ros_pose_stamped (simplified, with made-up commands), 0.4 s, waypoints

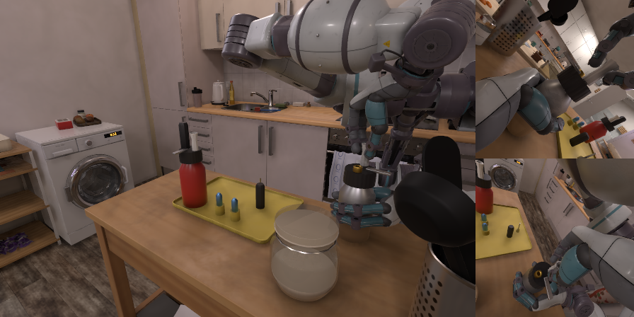R 533 -196 221, -1 0 -100, -89 -45 1, 18, tips 21 38 153, 30 76 154, 6 76 154. L 548 -236 82, -2 -100 -8, -100 2 1, 44, tips 22 -22 152, 30 -89 154, 6 -82 153. Base. Camera 1152 -271 409, -88 -33 -34, -34 94 -3
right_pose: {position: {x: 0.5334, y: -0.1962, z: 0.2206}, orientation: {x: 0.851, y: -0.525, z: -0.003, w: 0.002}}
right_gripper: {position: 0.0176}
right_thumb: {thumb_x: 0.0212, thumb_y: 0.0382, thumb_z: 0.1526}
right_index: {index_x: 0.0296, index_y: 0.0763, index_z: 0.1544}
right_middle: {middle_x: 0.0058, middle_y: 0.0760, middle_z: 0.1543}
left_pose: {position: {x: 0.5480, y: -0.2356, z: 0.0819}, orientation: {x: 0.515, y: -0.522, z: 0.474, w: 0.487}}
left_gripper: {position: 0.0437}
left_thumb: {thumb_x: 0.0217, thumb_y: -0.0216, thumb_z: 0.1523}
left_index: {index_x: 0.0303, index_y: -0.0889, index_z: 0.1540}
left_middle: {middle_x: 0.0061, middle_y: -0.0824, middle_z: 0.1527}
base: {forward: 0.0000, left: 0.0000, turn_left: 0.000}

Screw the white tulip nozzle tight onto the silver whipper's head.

right_pose: {position: {x: 0.5339, y: -0.1964, z: 0.2203}, orientation: {x: 0.851, y: -0.525, z: -0.004, w: 0.003}}
right_gripper: {position: 0.0100}
right_thumb: {thumb_x: 0.0213, thumb_y: 0.0427, thumb_z: 0.1537}
right_index: {index_x: 0.0296, index_y: 0.0697, index_z: 0.1544}
right_middle: {middle_x: 0.0059, middle_y: 0.0751, middle_z: 0.1546}
left_pose: {position: {x: 0.5490, y: -0.2358, z: 0.0792}, orientation: {x: 0.513, y: -0.522, z: 0.477, w: 0.487}}
left_gripper: {position: 0.0282}
left_thumb: {thumb_x: 0.0203, thumb_y: -0.0352, thumb_z: 0.1510}
left_index: {index_x: 0.0296, index_y: -0.0789, index_z: 0.1520}
left_middle: {middle_x: 0.0061, middle_y: -0.0822, middle_z: 0.1526}
